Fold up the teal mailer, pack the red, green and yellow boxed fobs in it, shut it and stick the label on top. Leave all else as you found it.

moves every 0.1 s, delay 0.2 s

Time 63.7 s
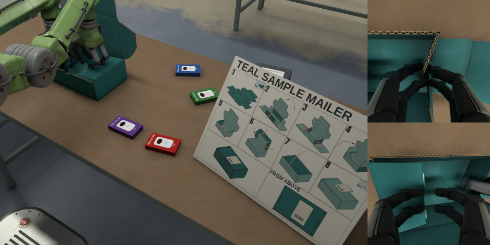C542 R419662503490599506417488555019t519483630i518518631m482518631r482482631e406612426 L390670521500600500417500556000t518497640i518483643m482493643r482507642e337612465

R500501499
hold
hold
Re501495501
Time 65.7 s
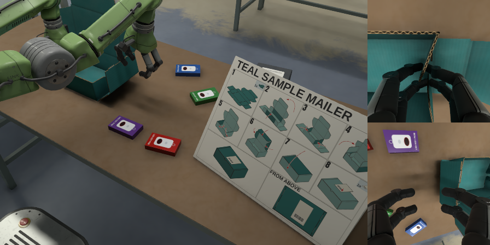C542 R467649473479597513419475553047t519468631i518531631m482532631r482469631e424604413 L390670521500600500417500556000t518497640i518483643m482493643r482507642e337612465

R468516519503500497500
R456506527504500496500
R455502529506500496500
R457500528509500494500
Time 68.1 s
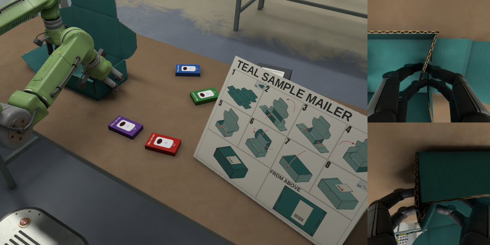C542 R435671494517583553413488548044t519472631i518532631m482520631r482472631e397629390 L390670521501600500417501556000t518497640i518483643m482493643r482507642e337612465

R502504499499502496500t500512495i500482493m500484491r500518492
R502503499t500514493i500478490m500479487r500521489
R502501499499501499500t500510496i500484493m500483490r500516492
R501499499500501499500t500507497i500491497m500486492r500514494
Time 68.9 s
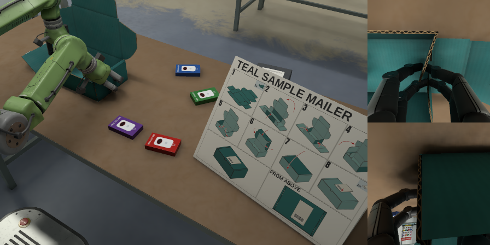C542 R436673493525582552414494551018t519483627i518517626m482512628r482483627e396630388 L390670521501600500417501556000t518497640i518483643m482493643r482507642e337612465

R501499498501499502500
R501499498502499502500
R501499499502499501500m500486491
R501499499
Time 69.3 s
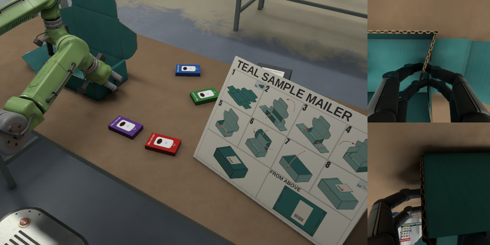C542 R437673493522582554414491549017t519483627i518517627m482513628r482484627e396630388 L390670521501600500417501556000t518497640i518482643m482493643r482507642e337612465

Rt500503499
hold
Rm500486490
Rt500501499i500498499m500488492r500508496
R500500500498503497500t500499501i500501501m500491494r500504498
R500502500496505494500t500497502i500504502m500494496r500502499
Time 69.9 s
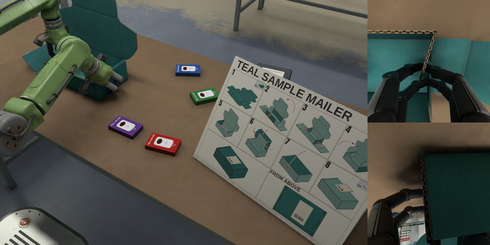C542 R437673493522581554413491549017t519484627i518517627m482513628r482484627e396630388 L390670521501600500417501556000t518497640i518482643m482493643r482507642e337612465

R500505500495506493500t500497502i500506503m500495497r500501500
R500507500496506494500t500497501i500503500m500497498r500499500
R500510499497505495500m500499500
R500512499497503497500t500498500i500501500
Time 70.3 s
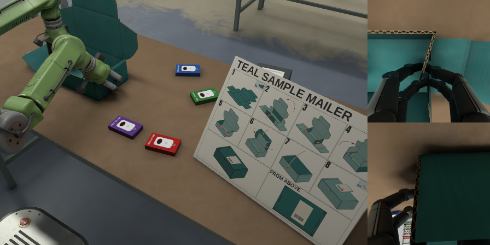C542 R437673493532582548416500555024t519481628i518521629m482512626r482483627e396630390 L390670521501600500417501556000t518496640i518482643m482493643r482507642e337612465

R500513498m500499501r500500501
R501512497t500506500i500495500m500492500r500507500
R501512497i500495499
R501513497
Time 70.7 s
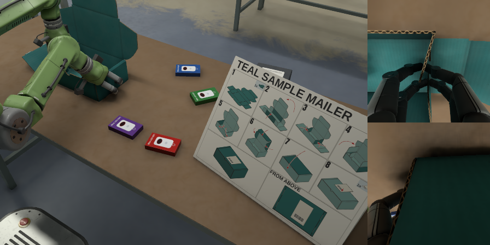C542 R437676494537582544419505558026t519479629i518521628m482514627r482481628e397630391 L390670521501600500417501556000t518496639i518482643m482493643r482507642e337612465

Ri500498500r500506499
Rt500503499m500494499r500505499
R500512497
R500511497
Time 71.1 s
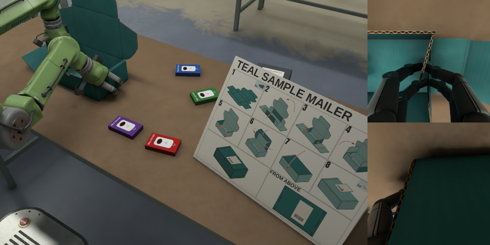C542 R437676494537582544419506558020t519482629i518518627m482511628r482482629e397630392 L390670521501600500417501556000t518496639i518482643m482493643r482507642e337612465

R500506497
R500501497
R500500497
R500500498
hold
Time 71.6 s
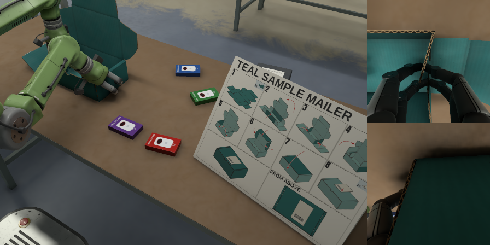C542 R437676493537582543419506558020t519482630i518517628m482512630r482482629e397630391 L390670521501600500417501556000t518496639i518482643m482493643r482507642e337612465

hold
R500498498503497503500t500506497i500495498m500489494r500510495
R500496498505495506500t500511494i500488494m500482488r500517490
R500493498504495506500t500512493i500488493m500481487r500519489
R498491498503495504500t500513492i500492496
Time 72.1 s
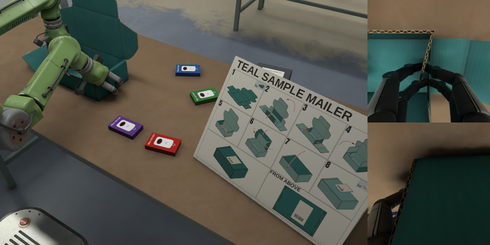C542 R438675493534582546418502557015t519481630i518513626m482510629r482482630e397630390 L390670521501600500417501556000t518496639i518482643m482493643r482507642e337612465

Ri500496499m500485489r500520488
R497495499503496504500i500498500m500487490
R497496499505494506500t499515490m500487491r500521487
R498496499506492508500
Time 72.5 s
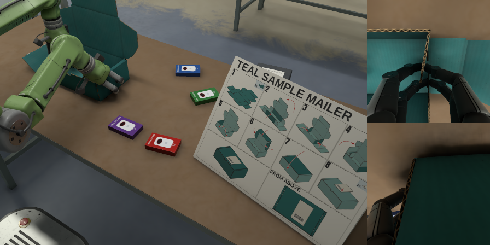C542 R438674493532582547417501556012t519480631i518509624m482507628r482481630e397630390 L390669521500600500417501556000t518496639i518482643m482493643r482507642e337612465

R498496499
R498497500504496504500
hold
Rt501510493i500496498m500485489r500517488
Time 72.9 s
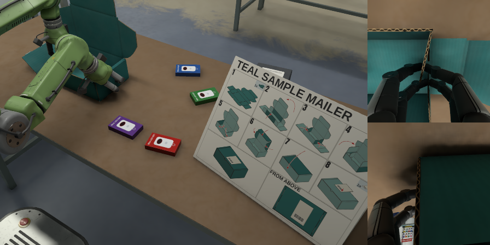C542 R438673493524583551414494551009t518484630i518510625m482508629r482485630e397630389 L391669521501600500417500556000t518496639i518482643m482493643r482507642e337612465

hold
hold
R498499501501502497500t500507496i500499500m500486490r500513491
R498500501499505494500t500504497i500502501m500489492r500510493
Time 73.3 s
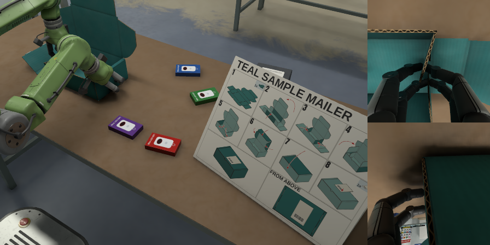C542 R438673493523583552414492550007t519486628i518509625m482508629r482486629e396630388 L390670521500600500417500556000t518496639i518482643m482493643r482507642e337612465

R498503501497506493500t499502499i500504503m500492494r500507495
R499505502497506493500t499500500i500505503m500493495r500504497
R499508502498506494500t500498501i500503500m500493495r500502498
R499510501499505495500t500498501i500502500m500494496r500501499
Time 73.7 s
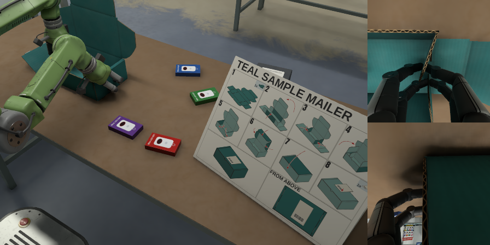C542 R438674493531583547416501554009t518488627i518513628m482509629r482488627e397630390 L390670521500600500417500556000t518496639i518482643m482493643r482507642e337612465

R499513500t500498501i500502500m500494496r500501499
R499516499
R500517498i500502500m500497498r500501500
R500516498
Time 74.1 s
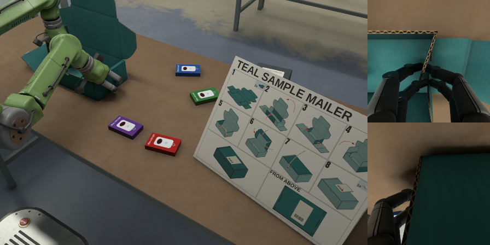C542 R437675494535583544418504557014t518485629i518515627m482508628r482486627e397630392 L390670521500600500417500556000t518496639i518482643m482493643r482507642e337612466

R501515497m500499500
hold
Ri500501501
R501511497
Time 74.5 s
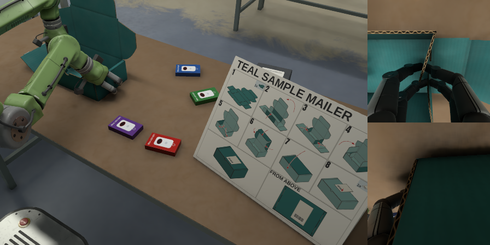C542 R437676494537583543419506559017t518484629i518516627m482507627r482484628e397630392 L390670521500600500417501556000t518496639i518482643m482493643r482507642e337612465

R501505497
R501500497
R501500497t500505499i500497500m500495499r500506499
Rr500507499
R499500498r500507498
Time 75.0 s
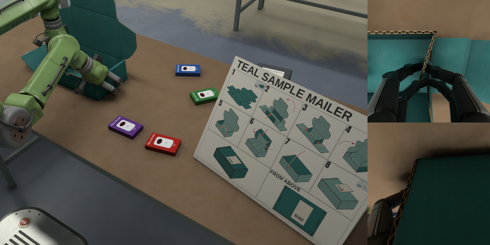C542 R438676494537583542419506559017t518484629i518517628m482507628r482484629e397630392 L390670521500600500417500556000t518496639i518482643m482493643r482507642e337612465

Rm500495498
Lt500509505i500494500m500493501r500507501
Lt500513503i500494499m500494499r500506499
Lt500512502i500495498
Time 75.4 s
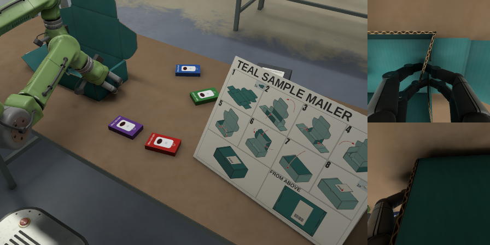C542 R438676493537582543419506559013t518485630i518514627m482507629r482485630e397630391 L390670521500600500417500556000t518497640i518482643m482492643r482508642e337612465

Lt500512501i500493499m500494499r500506499
Lt500514502i500491501m500492501r500508501
Lt500516503i500490502m500490502r500510502
R499501498501500500500 Lt500516502i500494502m500488503r500513503
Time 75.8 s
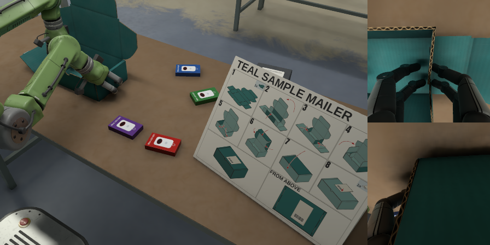C542 R438675493537582544419506558013t518485630i518514627m482507629r482485629e397630391 L390670521500600500417500556026t518515643i518473642m482484642r482516641e337612465

Lt500512502i500498502m500487503r500513503
Li500500502m500490502
Li500500502r500506502
Lm500497501
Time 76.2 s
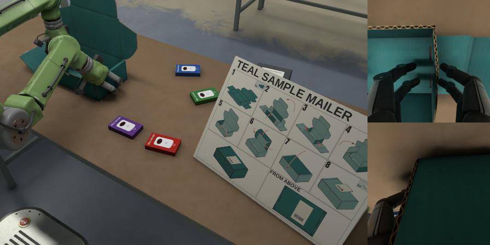C542 R438675493537582544419506558013t518485630i518514627m482507629r482485629e397630391 L390670521500600500417500556048t518532646i518467645m482470646r482530645e337612465

Li500500501r500501501
hold
L500497499t500509496i500492496m500492496r500508496
L500485499t500504491i500498488m500498488r500502488
L499472500t500498487i500503485m500503485r500497485
L497470501499499498500t500492488i500507489m500507489r500493489
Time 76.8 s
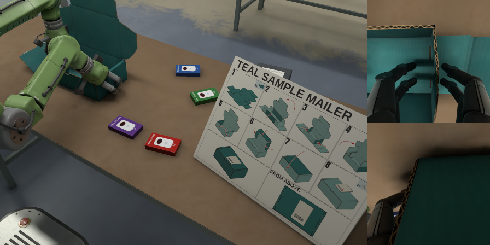C542 R438675493537582544419506558013t518485630i518514627m482507629r482485629e397630391 L390669521500600500417500556056t518537644i518464644m482465644r482536644e337611465

L493476504498499496500t500493493i500509495m500509495r500491495
L484485512496499494500i500510499m500509499r500490499
L474494518495498493500t500497499i500511499r500489499
L470499521495498493500t500495500i500505500m500506500r500495500
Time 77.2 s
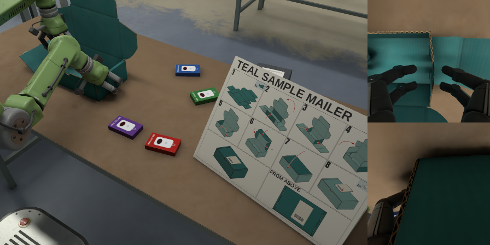C542 R438675493537582544419505558013t518485630i518514627m482507629r482485629e397630391 L389658523504600498417505555040t518529631i518473631m482473631r482527631e335607467

L469500520496499494500t500494500i500504500m500505500r500496500
R500501499 L469499519496500494500t500495500
L468500518496500494500t500496500
L469502517497500496500t500496500
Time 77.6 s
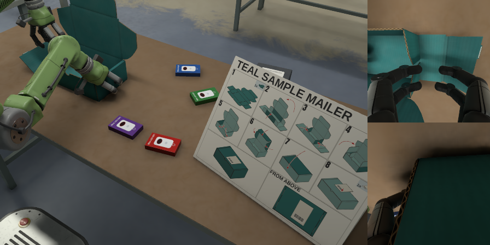C542 R438675493537582544419506558013t518485630i518514627m482507629r482485629e397630391 L376657532514599491417517552026t518523631i518481631m482481631r482519631e329607471

L471506517499500497500t500499500i500503499m500503499r500497499
Rm500493496 L474514515t500498498i500506497m500506497r500494497
L479522512500500500500t500499500i500499500m500500499r500501500
L488525506m500498501
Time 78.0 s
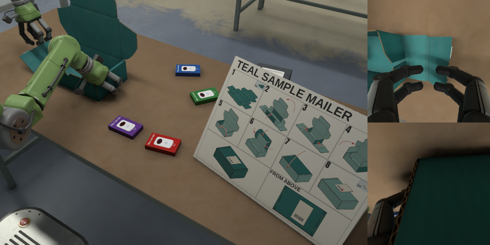C542 R438675493537582544419506558013t518485630i518514627m482507629r482485629e397630391 L364659539521597487418525552021t518520631i518483630m482483631r482517630e325608475

L499525500t500499501
L510516493i500499501
L518506487m500499500
L521503485
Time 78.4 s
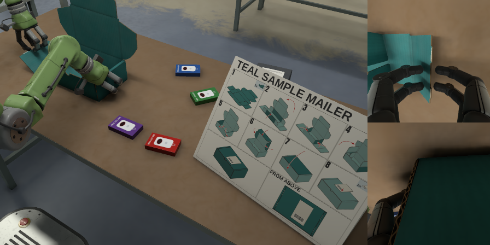C542 R438675493537582543419506558013t518485630i518514627m482507629r482485629e397630391 L360670541520597486418525552020t518518631i518482630m482483631r482518630e324611476

L520505487
L516509490
L512509492
L509499493
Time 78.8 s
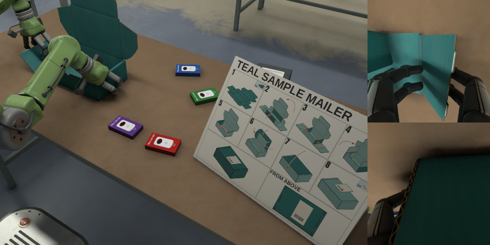C542 R438675493536582544419505558013t518485630i518514627m482507629r482485629e397630391 L368672536520597487418524552020t518518631i518482631m482482631r482519631e326613473

L508487494r500499500
R499501499 L510475492
L515469490
L520468487e507491498
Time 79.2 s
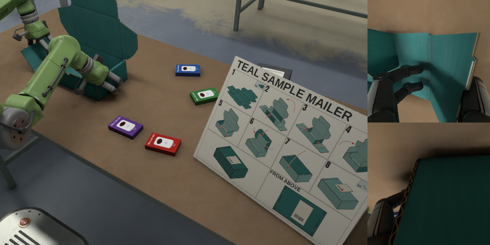C542 R438675493536582544419506558013t518485630i518514627m482507628r482485629e397630391 L372671534520597487418524552021t518519631i518482631m482482631r482519631e327612471

L524470485r500498499
L527474482
L529478481t500498499
L530482480r500498499
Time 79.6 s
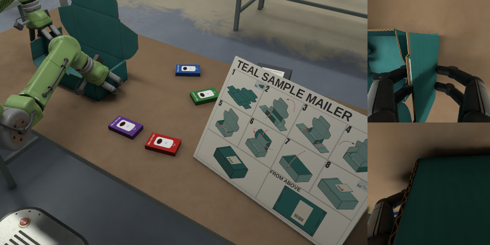C542 R438676493536582544419505558013t518485630i518514627m482507628r482485630e397630391 L381658528520597488418524552021t518519631i518482631m482482631r482519631e331607470

L530485480
L531487481r500498500
L530489481t501499499
L527496482
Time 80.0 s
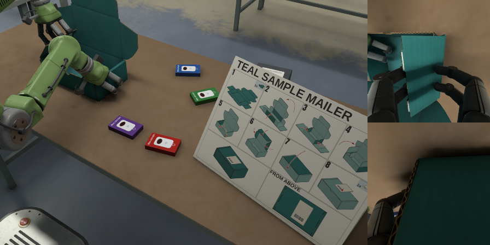C542 R438676493537582544419505558013t518485630i518514627m482507628r482485630e397630391 L394650520520597487418524552020t518518630i518482631m482482631r482518630e336604468

L526507482t500499501
Rt500503499m500496498r500508496 L524522483500500501500t500500502i500503497m500504497r500499502
Rt500505498m500498500r500509497 L522532483502500504500t500497502i500506495m500507495r500495501
L517537486503501505500t500494501i500510493m500511493r500490500
